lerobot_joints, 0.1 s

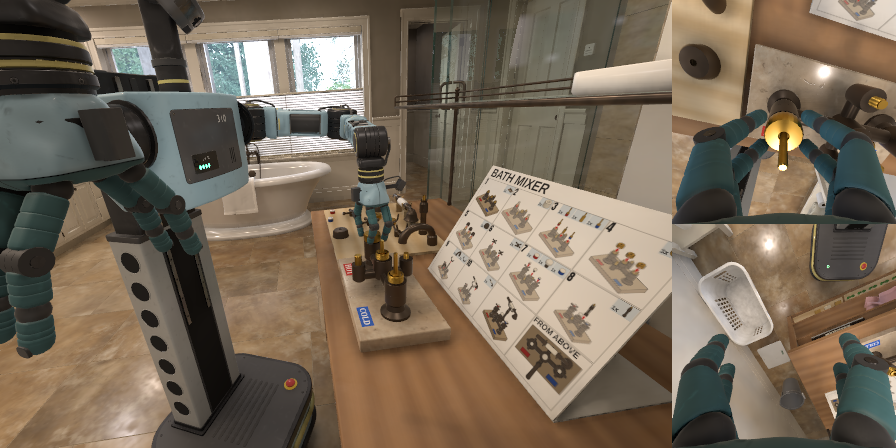R joints -36 85 63 115 -82 116 114, 345 -429 304, 0 0 -100, 0 100 0, 112, tips 19 -66 131, 19 66 131, -19 66 131, -19 -66 131. L joints 85 35 -93 102 85 -85 -165, 453 98 122, 0 0 -100, 61 -79 0, 34, tips 19 25 130, 19 -25 131, -19 -25 131, -19 25 131. Torso joints 647. Base. Camera 586 -578 416, -30 89 -36, 95 29 -7
{"right_j1.pos": -36.2, "right_j2.pos": 85.2, "right_j3.pos": 63.1, "right_j4.pos": 115.4, "right_j5.pos": -81.5, "right_j6.pos": 115.8, "right_j7.pos": 113.5, "right_grip.pos": 100, "right_thumb_x.pos": 18.6, "right_thumb_y.pos": -65.8, "right_thumb_z.pos": 131.2, "right_index_x.pos": 18.6, "right_index_y.pos": 65.7, "right_index_z.pos": 131.2, "right_middle_x.pos": -18.6, "right_middle_y.pos": 65.7, "right_middle_z.pos": 131.2, "right_ring_x.pos": -18.6, "right_ring_y.pos": -65.7, "right_ring_z.pos": 131.2, "left_j1.pos": 84.9, "left_j2.pos": 34.5, "left_j3.pos": -93.0, "left_j4.pos": 101.9, "left_j5.pos": 84.7, "left_j6.pos": -85.0, "left_j7.pos": -164.9, "left_grip.pos": 31, "left_thumb_x.pos": 18.8, "left_thumb_y.pos": 25.3, "left_thumb_z.pos": 130.5, "left_index_x.pos": 18.6, "left_index_y.pos": -25.1, "left_index_z.pos": 130.7, "left_middle_x.pos": -18.6, "left_middle_y.pos": -25.2, "left_middle_z.pos": 130.7, "left_ring_x.pos": -18.6, "left_ring_y.pos": 25.2, "left_ring_z.pos": 130.9, "t1.pos": 646.8, "forward.pos": 0.0, "left.pos": 0.0, "turn_left.pos": 0.0}

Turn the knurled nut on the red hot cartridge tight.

{"right_j1.pos": -36.3, "right_j2.pos": 85.1, "right_j3.pos": 63.1, "right_j4.pos": 115.4, "right_j5.pos": -81.6, "right_j6.pos": 115.7, "right_j7.pos": 113.5, "right_grip.pos": 100, "right_thumb_x.pos": 18.6, "right_thumb_y.pos": -65.8, "right_thumb_z.pos": 131.2, "right_index_x.pos": 18.6, "right_index_y.pos": 65.7, "right_index_z.pos": 131.2, "right_middle_x.pos": -18.6, "right_middle_y.pos": 65.7, "right_middle_z.pos": 131.2, "right_ring_x.pos": -18.6, "right_ring_y.pos": -65.7, "right_ring_z.pos": 131.2, "left_j1.pos": 84.8, "left_j2.pos": 34.6, "left_j3.pos": -92.9, "left_j4.pos": 102.1, "left_j5.pos": 84.6, "left_j6.pos": -85.2, "left_j7.pos": -158.0, "left_grip.pos": 33, "left_thumb_x.pos": 18.8, "left_thumb_y.pos": 25.8, "left_thumb_z.pos": 130.4, "left_index_x.pos": 18.6, "left_index_y.pos": -26.2, "left_index_z.pos": 130.7, "left_middle_x.pos": -18.6, "left_middle_y.pos": -26.6, "left_middle_z.pos": 130.6, "left_ring_x.pos": -18.6, "left_ring_y.pos": 26.2, "left_ring_z.pos": 130.9, "t1.pos": 647.4, "forward.pos": -0.1, "left.pos": -0.1, "turn_left.pos": 0.0}
